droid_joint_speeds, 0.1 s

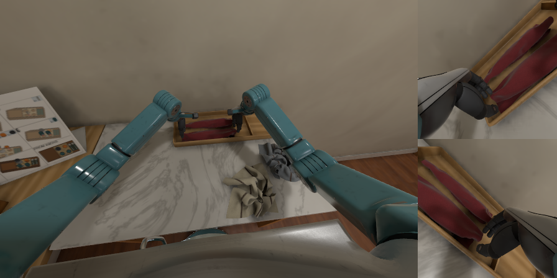R joints 44 19 -29 85 23 -89 26, 559 -200 906, -22 0 -98, 98 -1 -22, 28, tips 15 25 124, 21 68 125, 4 68 126. L joints 55 8 -50 75 24 -86 44, 560 59 906, -21 0 -98, -98 1 21, 28, tips 15 -25 125, 21 -68 126, 4 -68 125. Torso joints 354. Base. Camera 127 -9 1402, 60 -8 -79, -13 -99 0

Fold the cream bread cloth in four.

[-0.20, 0.23, 0.11, 0.64, -0.01, -0.16, 0.10, 0.70, 0.000, 0.000, 0.000, 0.000, 0.000, 0.000, 0.000, 0.000, 0.000, -0.09, 0.16, 0.00, 0.62, -0.12, -0.26, 0.18, 0.70, 0.000, 0.000, 0.000, 0.000, 0.000, 0.000, 0.000, 0.000, 0.000, 0.000, 0.000, 0.000, 0.00]
